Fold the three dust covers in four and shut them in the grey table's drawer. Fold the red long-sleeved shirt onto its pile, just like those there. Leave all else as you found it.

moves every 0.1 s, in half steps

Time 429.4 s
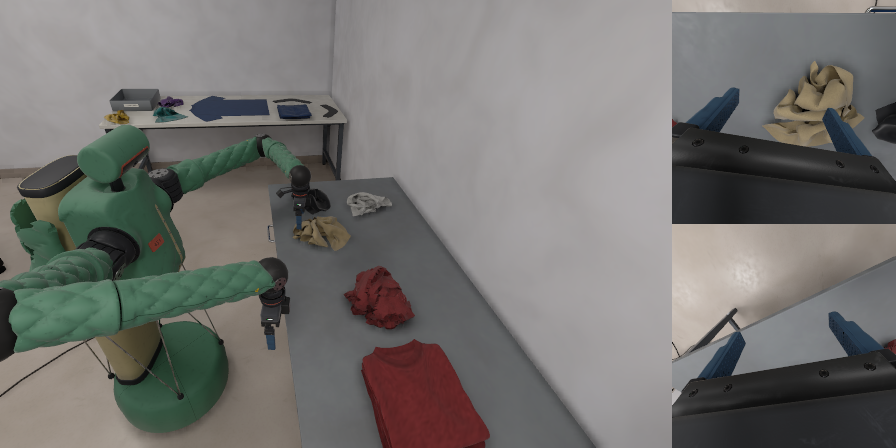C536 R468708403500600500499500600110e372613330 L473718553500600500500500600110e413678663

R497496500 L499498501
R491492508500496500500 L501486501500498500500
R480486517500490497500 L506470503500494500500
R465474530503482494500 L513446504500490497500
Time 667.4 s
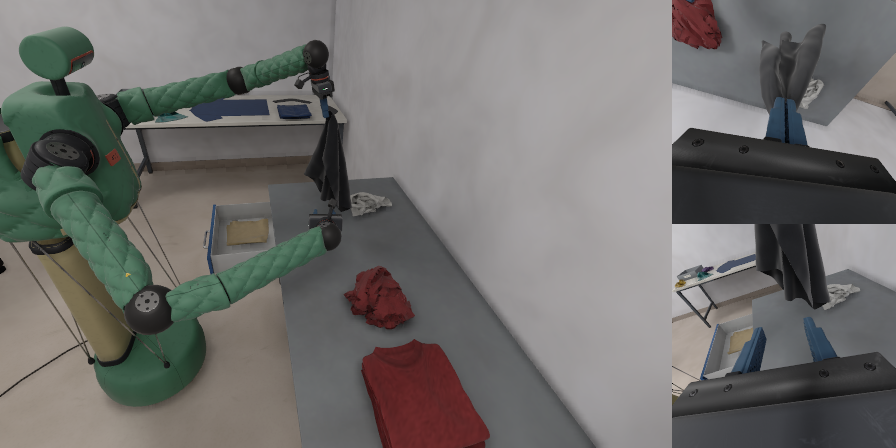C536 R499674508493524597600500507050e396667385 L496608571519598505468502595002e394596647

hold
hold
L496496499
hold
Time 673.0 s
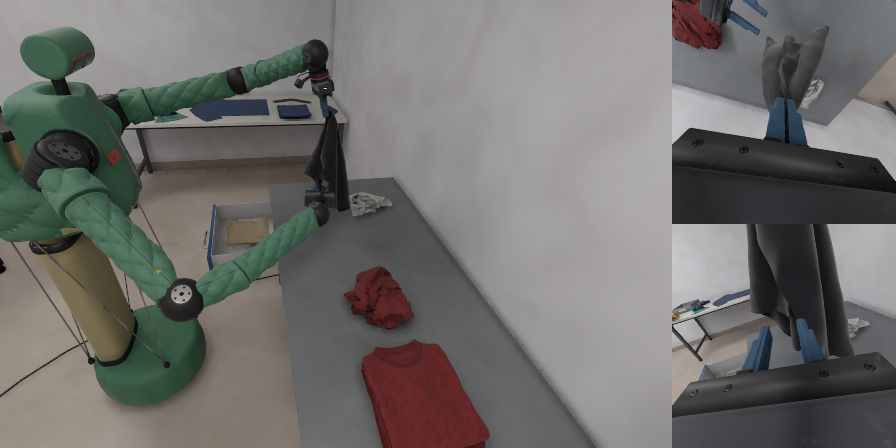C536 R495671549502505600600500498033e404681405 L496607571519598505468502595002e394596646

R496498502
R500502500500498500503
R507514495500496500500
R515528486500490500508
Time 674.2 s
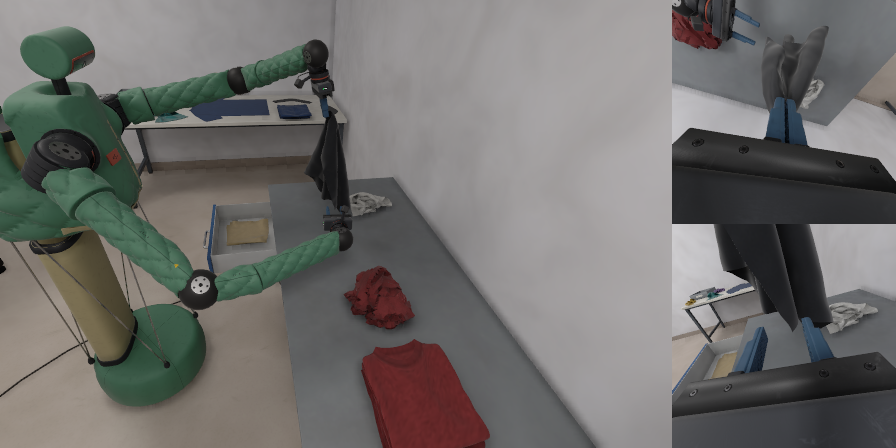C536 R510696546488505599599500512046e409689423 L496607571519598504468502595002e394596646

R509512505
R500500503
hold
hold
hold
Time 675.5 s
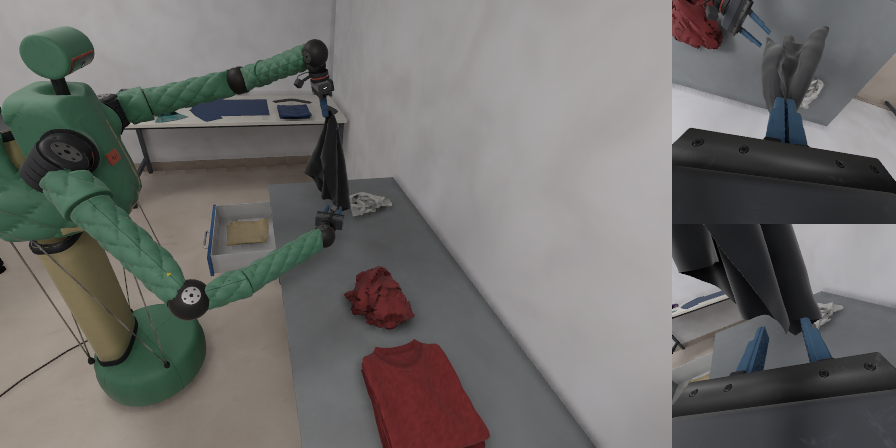C536 R509698553517505598598500483043e402694417 L496607571519598505468502595002e394596646

R504496541e518506546
R503498532
R501496517
R497494506
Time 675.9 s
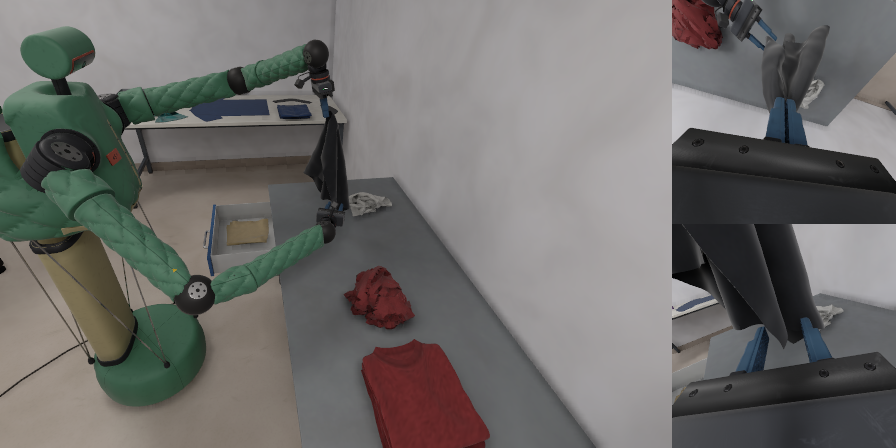C536 R511699560520504598598500480043e404694422 L496608571519598504468502595002e394596646

hold
R496496502500500500460
R499498501500500500460
R499498501500500500460
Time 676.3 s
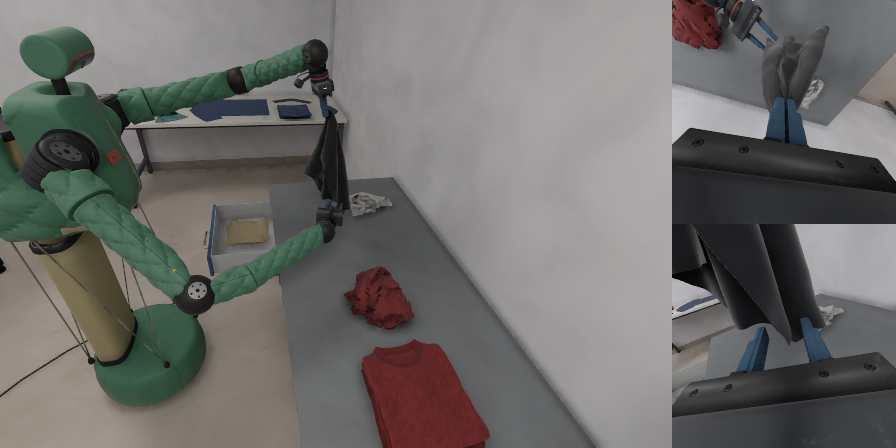C536 R511698560520504598598500480043e404694422 L496607571519598505468502595002e394596646

R497496503500500500466
R496496502
hold
hold
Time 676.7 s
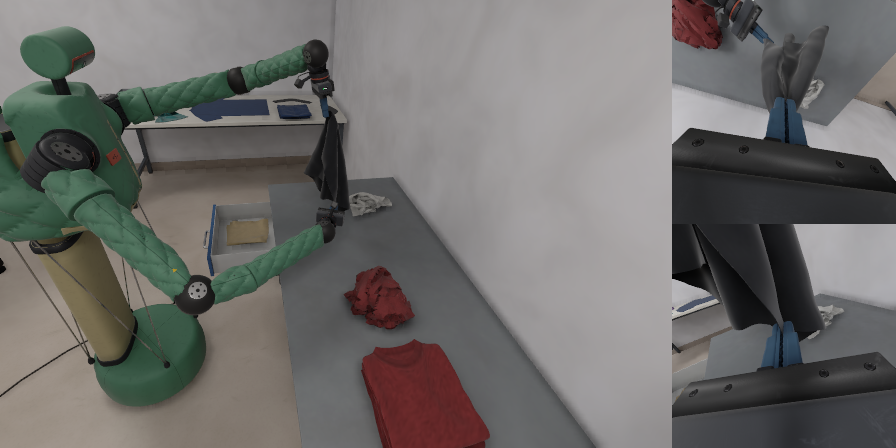C536 R511698560520504598598500480002e404695422 L496607571519598505468502595002e394596646

hold
hold
R497492495493498499500 L492506506500504500500
R493488483483496498500 L485516511500510503500
R491480471474494496500 L475530516500514503500
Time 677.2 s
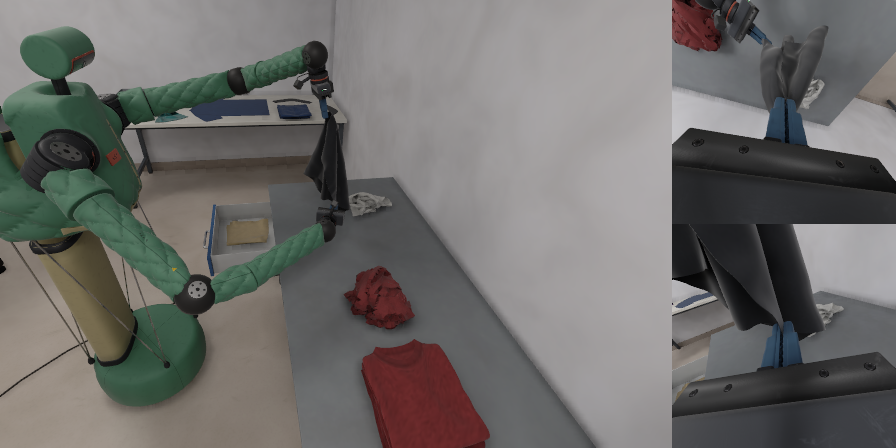C536 R511698559519507598598499481002e406690419 L496609572519598504470502595002e394597648

R488478462469490496500 L468538517500518503500
R488474457464488495500 L466542523500520506500
R489474455463488496500 L466542523500520506500
R489476455463490496500 L466544523500520506500
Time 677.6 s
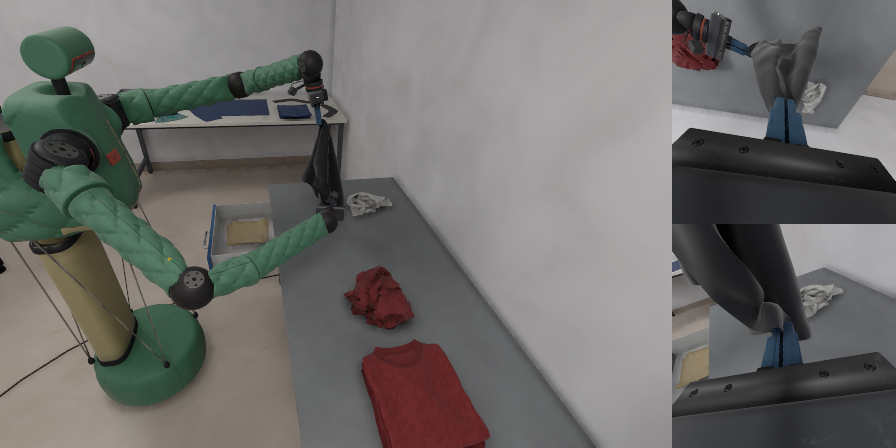C536 R508694550512531594599492489002e411672409 L489618576516599502484500599002e391604655

R488478457463490496500 L469542520500520506500e494532519
R489476452463488494500 L467542522500520506500e493530520
R488476454463488494500 L466542520502520504500e490528520
R488476454463488496500e521434500 L466544523502520504500
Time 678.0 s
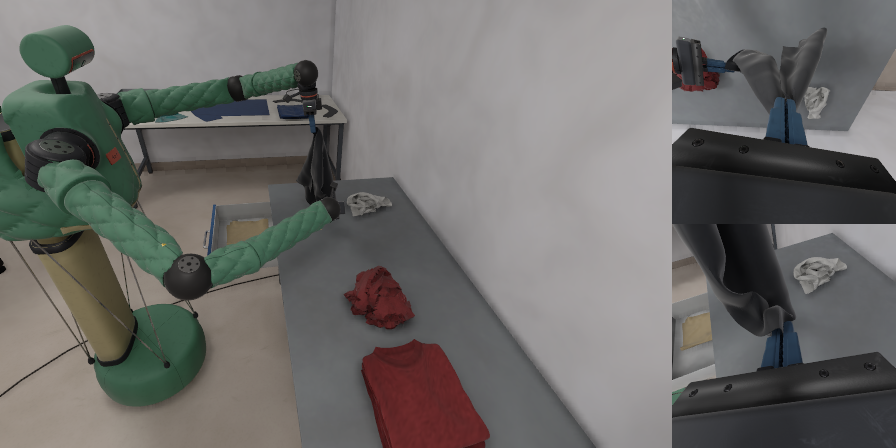C536 R507690541508553585599487499002e413655403 L483627580513599501498499600002e387609663

R485474454463490496500 L467542522500520506500
R481466456463490496500 L469540523500520506500
R472472456462492498500 L466544520500520506500
R468466458463494499500 L467542522500518506500
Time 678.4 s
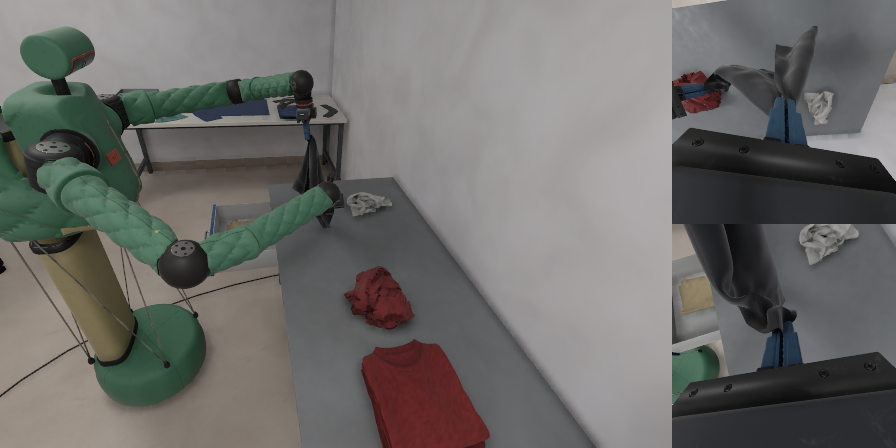C536 R503685531504573569599486509002e415641399 L477637584510599500512499599002e383615669

R462464458462496501500 L467542522500520506500
R458464460462496501500 L467540522502520504500
R458462460462496501500e510444509 L467542522502520504500
R458460460462496501500 L467544522500520506500
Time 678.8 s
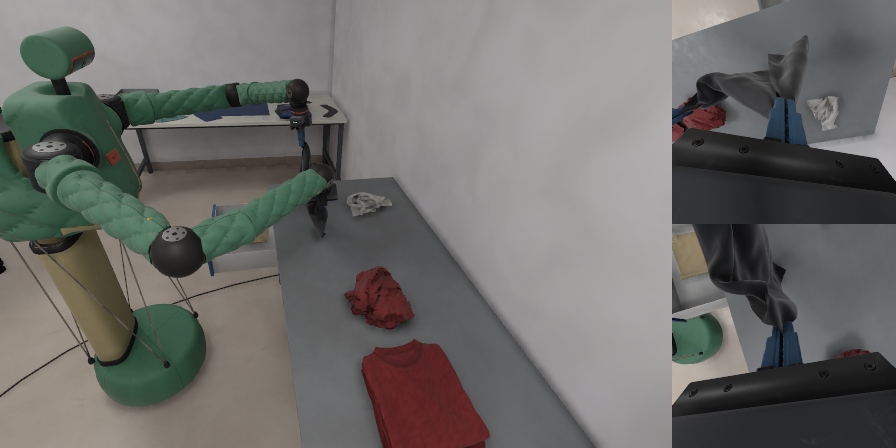C536 R496678522502588548598489514002e414629397 L471646588507600500526498597002e379620674

R458458460462496501500 L469544523500520506500
R457460459463496502500 L467544522500520506500
R457460459463496502500 L467542522502520504500
R458460457460496502500 L467542522502520504500
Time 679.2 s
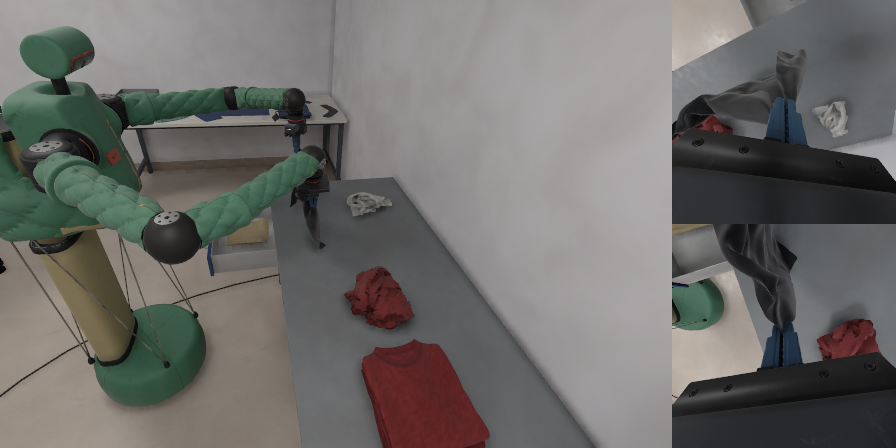C536 R488671513501597523598494519002e414619396 L465655592503600500540499592002e375626680

R460460461463496502500 L469542520500518506500
R466464469469496502500e511466521 L473534519499516504500
R473474479477496501500e511474521 L480522514500512503500
R484484491 L489510506
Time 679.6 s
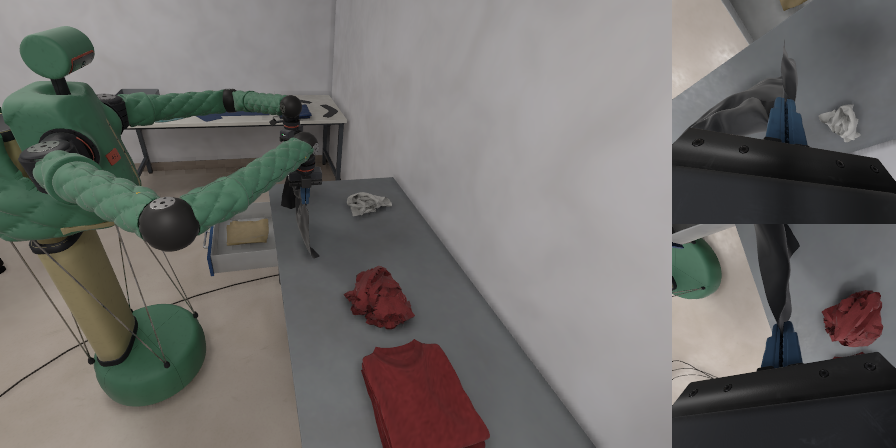C536 R481664506500600502598499522002e414611397 L460663596500600500550500587002e371630683

R493492496 L495504503
R497498500499500501500 Le505500494
hold
hold
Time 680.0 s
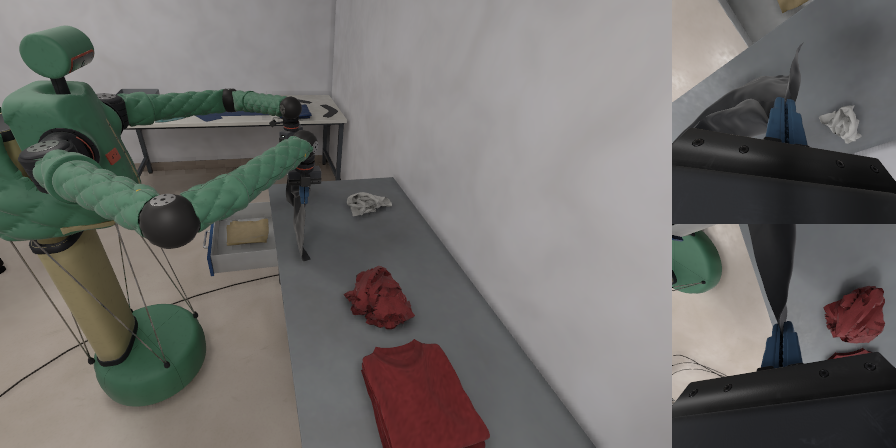C536 R481664505500600500598500522002e414610397 L460664596500600500550500586002e371629684

hold
hold
L497496503
L499496504
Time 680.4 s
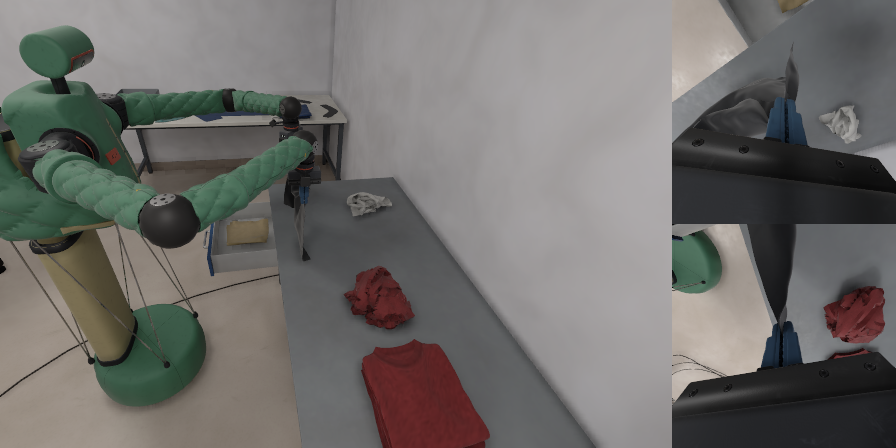C536 R481664505500600500598500522002e414610397 L460664596500600500550500586002e371629684

hold
L497498503
hold
hold
